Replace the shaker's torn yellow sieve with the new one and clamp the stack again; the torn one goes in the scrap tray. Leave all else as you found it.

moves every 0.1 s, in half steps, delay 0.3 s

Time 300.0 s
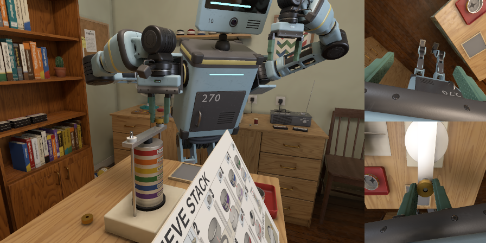C514 R486543403500600500401500512028e428508450 L599497469500600499404500471110e662479496

R502500499500610500500
R502500499500610500500e500494500
R502500499498608500500
R502500499498608500500
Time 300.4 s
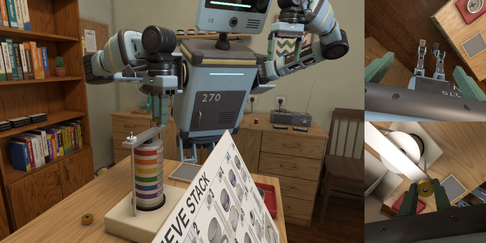C514 R486543403499600500450500587027e428507451 L599497469500600499404500471110e662478496

R500500498498610500500
R500500498498610500500
R501500496498610500500e497492503
R501500496498610500500
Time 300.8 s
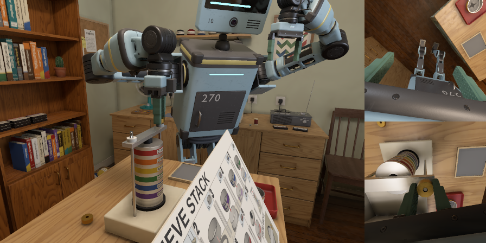C514 R486543404500600500521500598027e428507451 L599497469500600499404500471110e662479496

R501500496498610501500
R501500496498610501500
R501500496498608501500
R501500496498608501500
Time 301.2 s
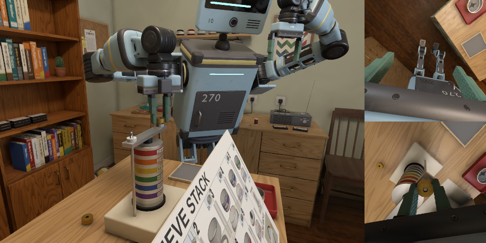C514 R486543404500600501586499551027e428506451 L599497470500600499404500471110e662478496

R501500496498610501500e497492503
R499500496500610502500
R499500496500610502500
R499500496500610502500
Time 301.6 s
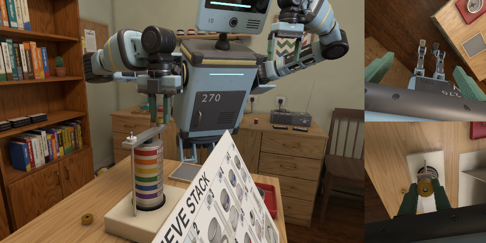C514 R486543404500600500592500461027e428506451 L599497470500600499404500471110e662478496

R499500498500610502500
R499500498500610502500e502494499
R499500498500602502500
R499500498500562500500
